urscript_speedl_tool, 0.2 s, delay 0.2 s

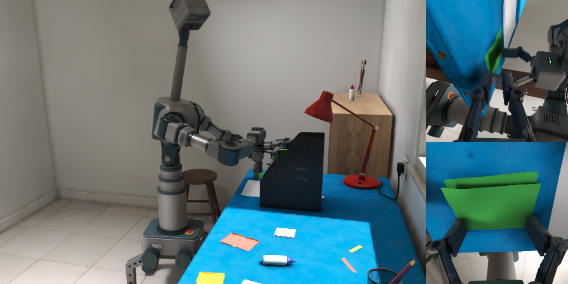R 216 689 1979, 0 100 2, -30 2 -95, 88. L 291 662 2053, -55 29 -79, -18 -96 -23, 16. Base. Camera 693, -1 25 97, 100 2 0

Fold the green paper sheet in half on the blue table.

speedl(in_tool([-0.001, -0.002, 0.001, 0.03, 0.00, 0.00]), a=5) # right
rq_move(31) # right
speedl(in_tool([-0.002, 0.000, -0.008, 0.00, 0.00, 0.00]), a=5) # left
rq_move(212) # left
set_base([0.000, 0.000, 0.00])
